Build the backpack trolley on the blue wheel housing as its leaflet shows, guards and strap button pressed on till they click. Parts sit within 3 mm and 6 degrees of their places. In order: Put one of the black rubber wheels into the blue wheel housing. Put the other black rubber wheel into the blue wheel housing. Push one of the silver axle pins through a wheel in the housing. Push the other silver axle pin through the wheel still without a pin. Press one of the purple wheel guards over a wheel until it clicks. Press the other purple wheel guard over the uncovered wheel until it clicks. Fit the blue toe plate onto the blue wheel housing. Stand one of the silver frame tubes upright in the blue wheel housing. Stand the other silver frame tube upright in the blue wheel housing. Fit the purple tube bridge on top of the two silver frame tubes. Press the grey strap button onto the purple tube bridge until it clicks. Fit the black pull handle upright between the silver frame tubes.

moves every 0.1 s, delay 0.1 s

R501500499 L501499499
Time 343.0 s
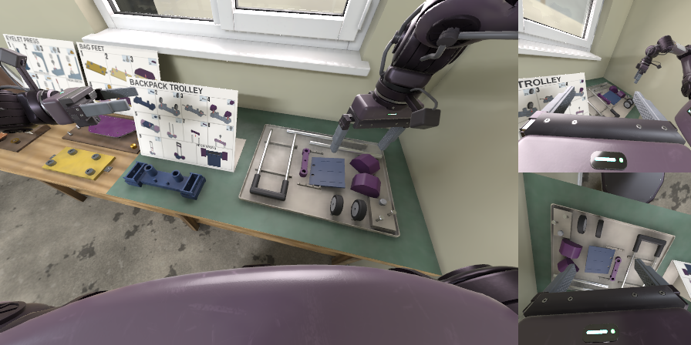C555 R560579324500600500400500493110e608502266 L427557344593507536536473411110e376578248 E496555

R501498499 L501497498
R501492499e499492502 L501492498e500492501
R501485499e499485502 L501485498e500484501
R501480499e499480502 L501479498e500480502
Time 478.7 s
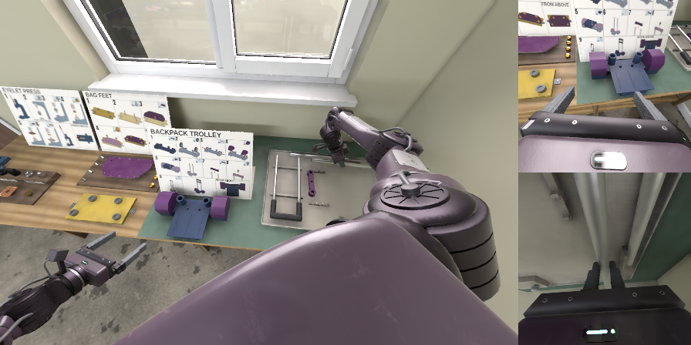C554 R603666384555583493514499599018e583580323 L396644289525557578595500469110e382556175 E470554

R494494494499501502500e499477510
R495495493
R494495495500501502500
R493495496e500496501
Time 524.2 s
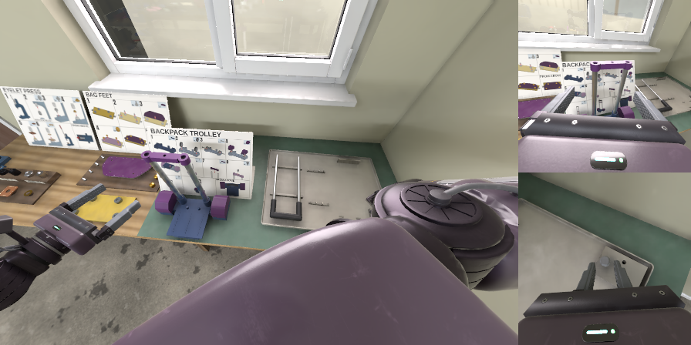C554 R624665322551582526545500411033e620541275 L413596304539522590592500460110e383548172 E470554

R506509501e497501517
R503505500
hold
hold
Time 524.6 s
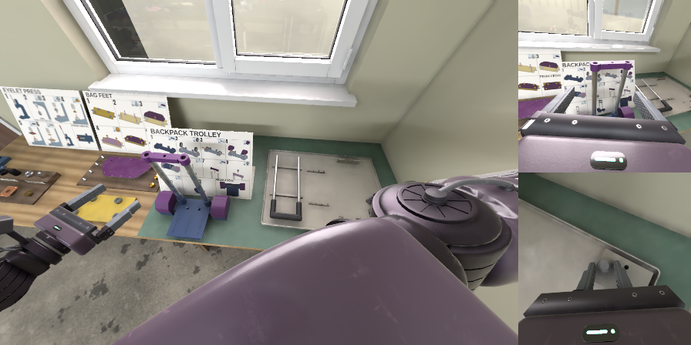C554 R627670323551582526545500411033e619542281 L413596304539522590592500460110e383548172 E470554

R500499499500500500467
hold
hold
hold
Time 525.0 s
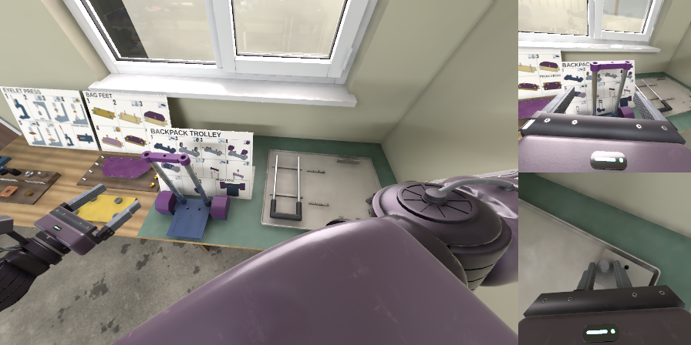C554 R627670323551582526545500411027e619542281 L413596304539522590592500460110e383548172 E470554

hold
hold
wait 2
R500491499
R500483499
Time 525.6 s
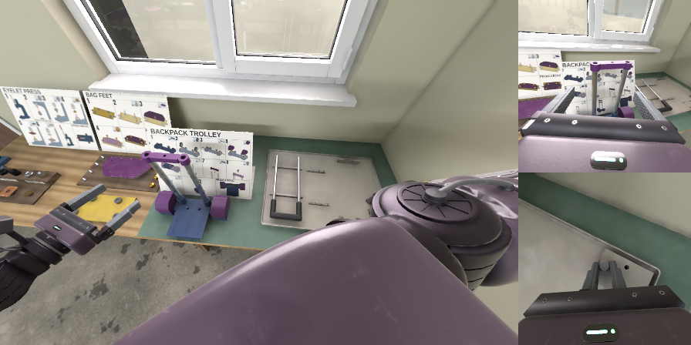C554 R627669323551582526545500411021e619542281 L413596304539522590592500460110e383548172 E470554

R499476500
R496473503500499500500
R485477516499496501500
R472483531499493503500e501508503
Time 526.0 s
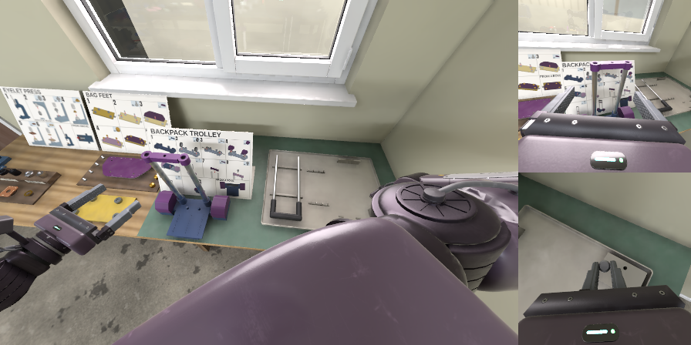C554 R625659325551582526546500411021e620537273 L413596304539522590592500460110e383548172 E470554

R463487541499491503500e501516514
R460489545498490503500e498516524
R459489546498489503500e496517530
R459489544498489504500
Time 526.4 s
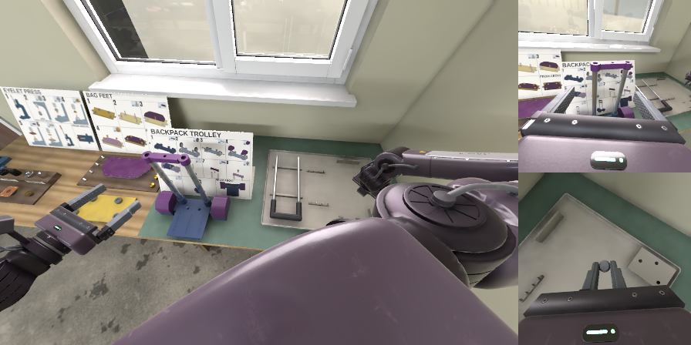C554 R609654343542585531559500419021e620542278 L413597304539522590592500460110e383548172 E470554

R458487542498489504500
R455486539499488504500
R452485534499486504500
R451483530499484504500
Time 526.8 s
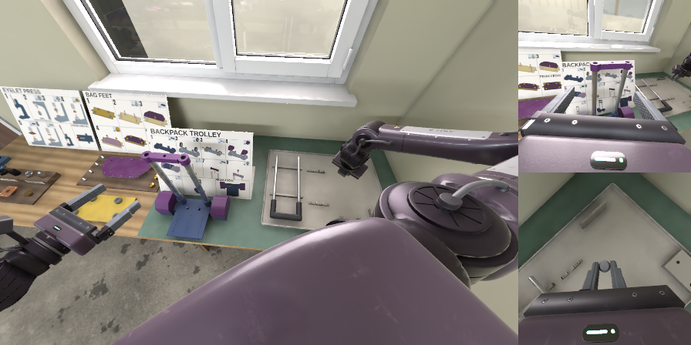C554 R589648361531588535572502431021e616548292 L413596304538522590592500461110e383548172 E470554

R448481524499482504500
R445480519499481504500
R442478515499480505500
R441477511499479505500
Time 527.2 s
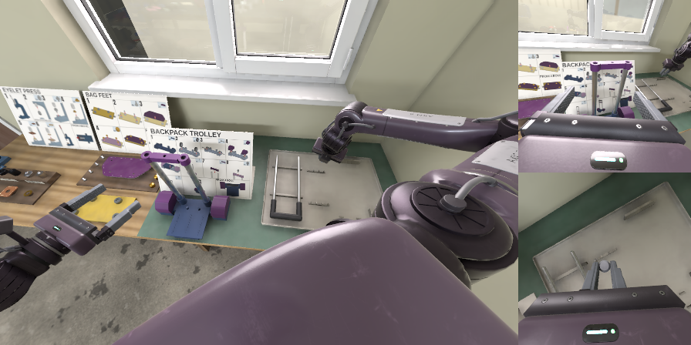C554 R566640372515591540588506453021e612550301 L413596303539522590592500460110e383548171 E470554

R442477505499478504500
R442476501500477504500
R442476497501476504500
R442475493501476504500
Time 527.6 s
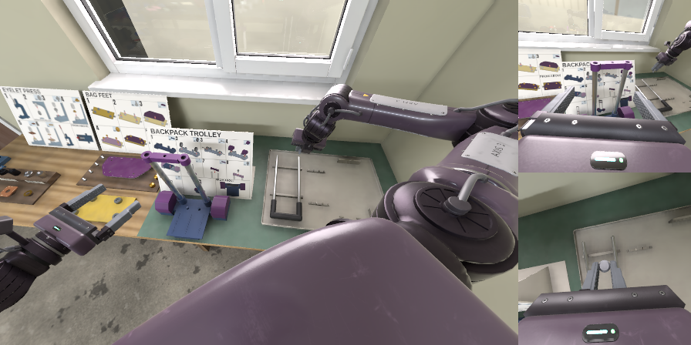C554 R540630374495591541598511486021e607552309 L413596303539522590592500460110e384548171 E470554

R442475489501477503500e484498520
R442475487502476503500e482496521
R443474486503476503500e481496520
R445474484503476503500
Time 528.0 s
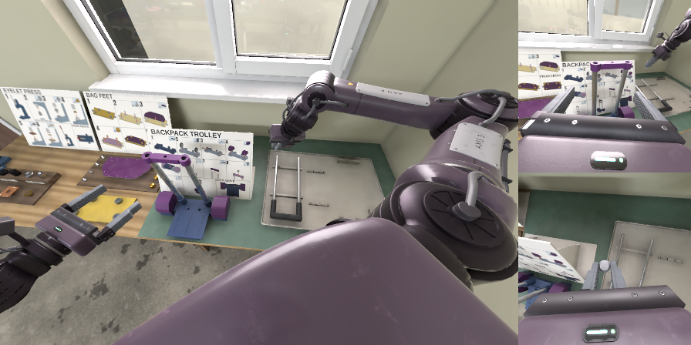C554 R514619370477590538596515523021e600551317 L413597303539522590592500460110e384548171 E470554

R445474482503476502500
R445474481504476502500
R445475479504476502500
R446475478504476502500
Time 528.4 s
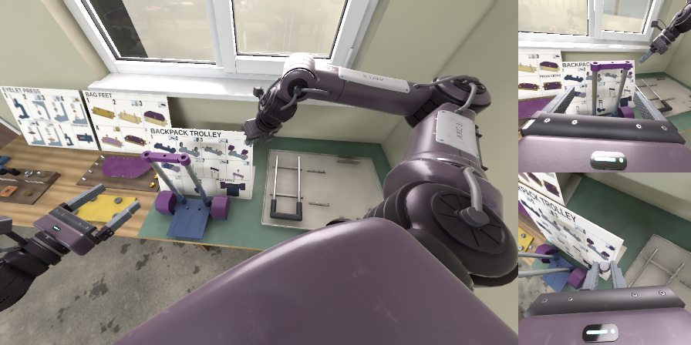C554 R489607362461587531581516557021e590549326 L413596303539522590592500461110e384548171 E470554

R447474478504476502500e466490518
R447474477505477502500
R448474475506477501500
R449475474506476501500
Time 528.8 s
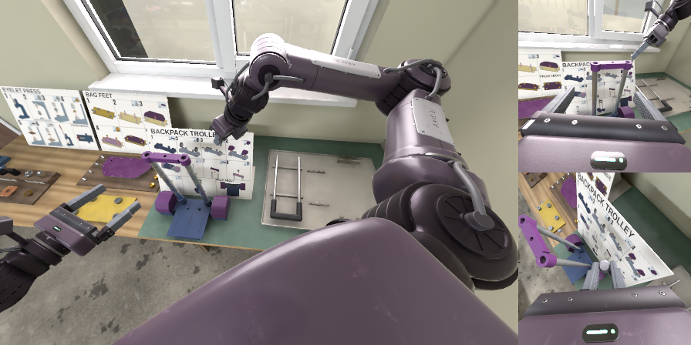C554 R465597352450584521555512583021e575546334 L413596303538522590592500461110e384548171 E470554

R449475473505476501500
R451475472505477501500
R453476472506478501500e457483503
R457480473506480501500
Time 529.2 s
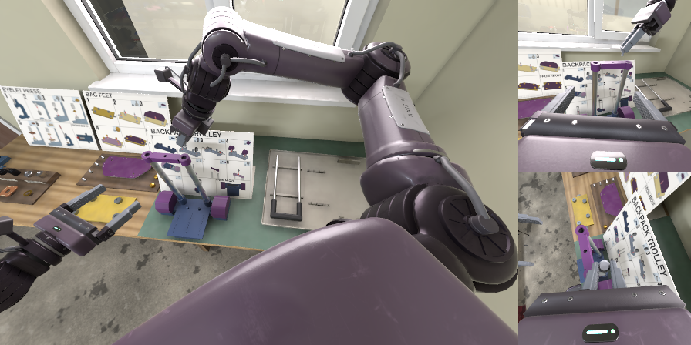C554 R443586340444583508521505598021e557541338 L413596303539522590592500461110e384548171 E470554

R472493481504486501500
R488506491501493501500
R499509498
R502505500500500500500
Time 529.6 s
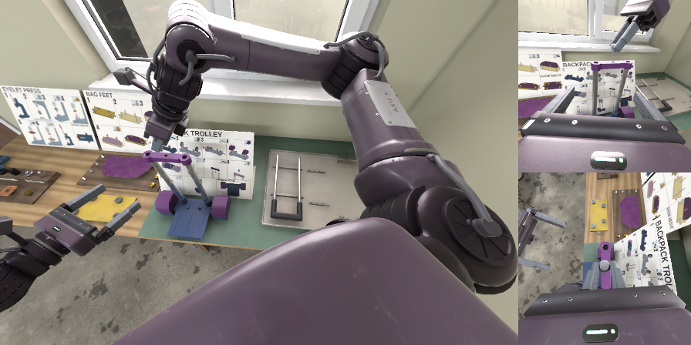C554 R432584334443582502503500600021e545537339 L413596303539522590592500461110e385548171 E470554

R502502500
R501501499
R501501499
R502501499
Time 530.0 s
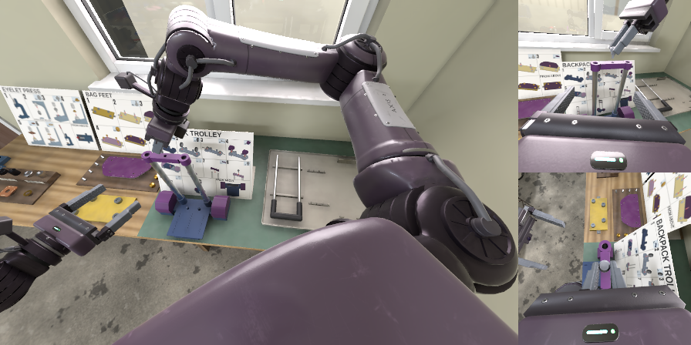C554 R432586334443582502504500600021e544538339 L413596303539522590592500460110e384548171 E470554

hold
hold
R502500500
hold
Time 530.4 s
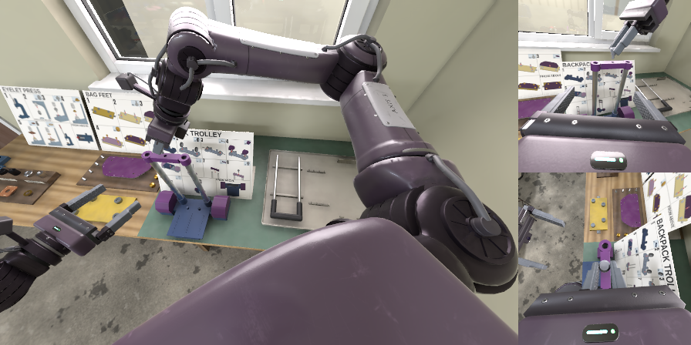C554 R432586334443582502504500600021e545538339 L413596303539522590592500460110e384548171 E470554

hold
hold
R503499500
hold
hold
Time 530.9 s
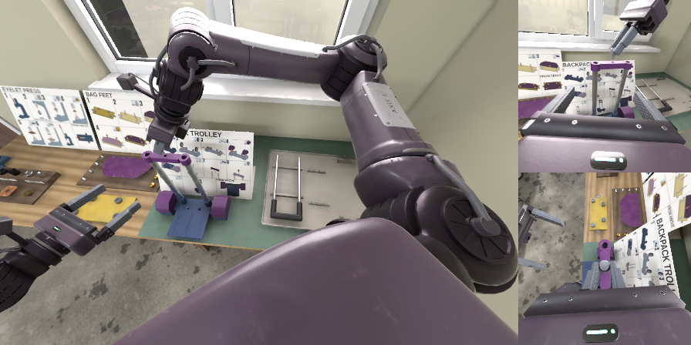C554 R432586334443582502504500600021e545538339 L413596303539522590592500460110e384548171 E470554

R502499499
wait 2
R502500499
R502502499
R502504499
R502504499
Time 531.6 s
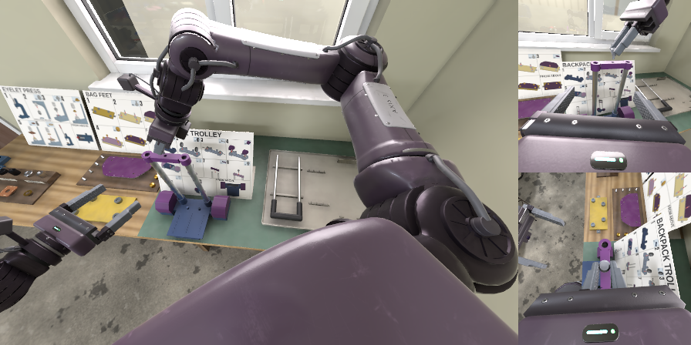C554 R432587334443582502504500600021e545539339 L413596303539522590592500460110e384548171 E470554

R502503499
R501503499
R501503499
R501503500
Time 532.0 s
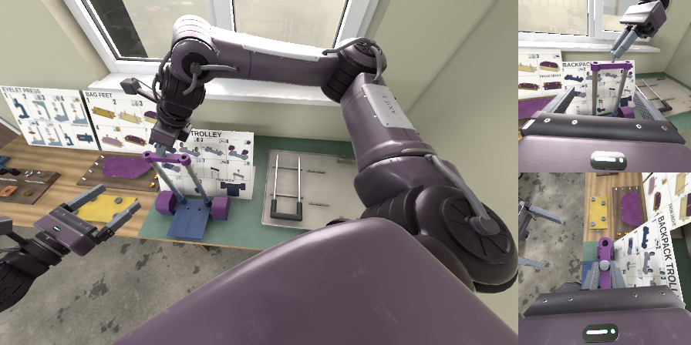C554 R432589334443582502504500600021e545540339 L413596303539522590592500460110e384548171 E470554

R502504500
R502504500
R502503499
hold
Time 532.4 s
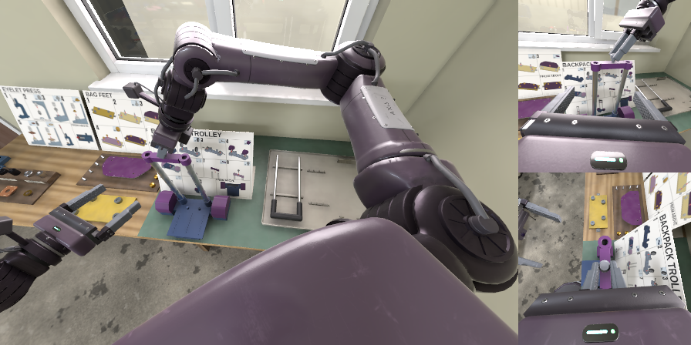C554 R432591334443582502504500600021e545541339 L413596303539522590592500460110e384548171 E470554

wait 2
R501499500
R501500500
R502503499
R502506499
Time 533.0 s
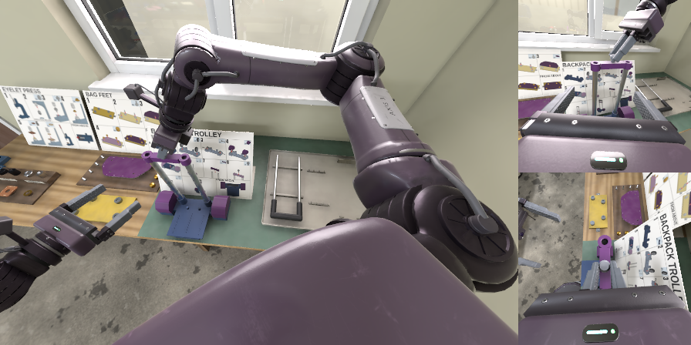C554 R432591334443582502504500600021e545541339 L413596303539522590592500460110e384548171 E470554

R502507500
R502508500
hold
R502506500
R502504500500500499500
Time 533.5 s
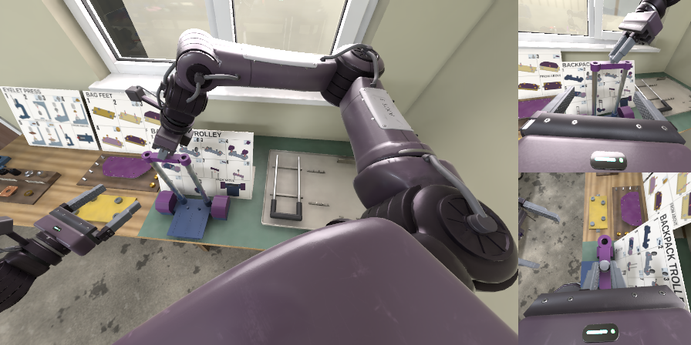C554 R432592334442581502504500600021e545542340 L413596303539522590592500460110e384548172 E470554

R502502499
R502500499
hold
hold
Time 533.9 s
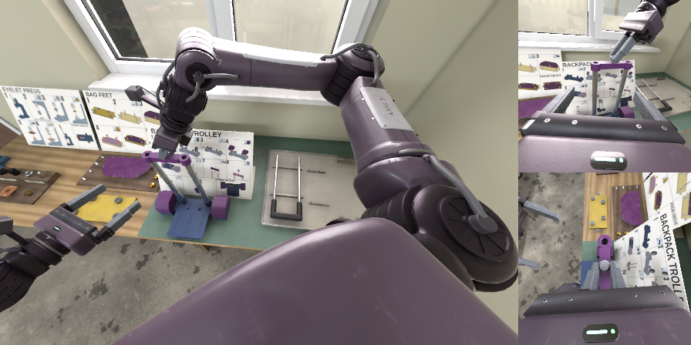C554 R432592334442582502504500600021e546542339 L413596303539522590592500460110e384548171 E470554

R502500499500500500513
hold
hold
hold
hold
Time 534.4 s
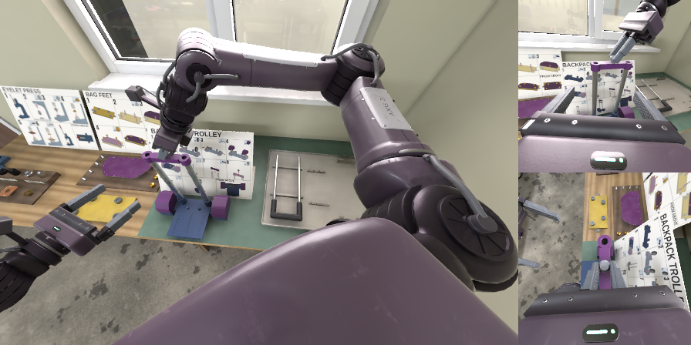C554 R432592334442582502504500600021e546542339 L413596303539522590592500460110e384548171 E470554

hold
hold
hold
R505491500
R509484500500500500507
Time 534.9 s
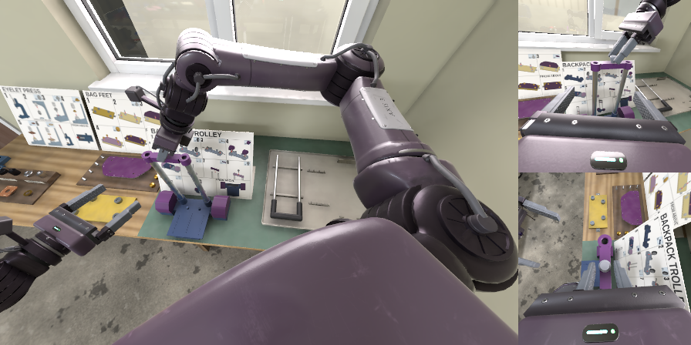C554 R432592334443582502504500600034e546542339 L413596303539522590592500460110e384548171 E470554

R516480500
R523481502499499501500
R536493507498498502500
R548508511498497503500
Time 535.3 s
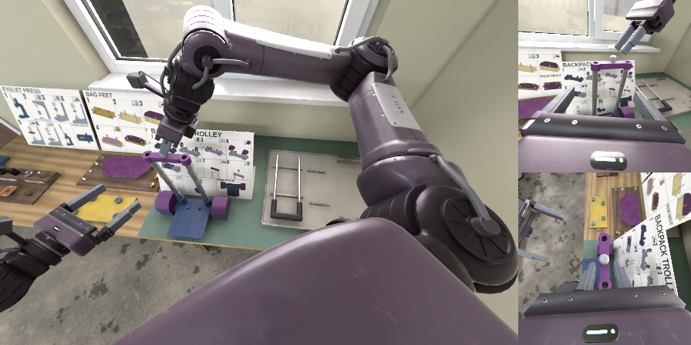C554 R439585334442582502503500600034e552539339 L413596303539522590592500460110e384548171 E470554

R554519512497497504500
R553523511497498504500
R549528509498499503500
R546532508499499502500
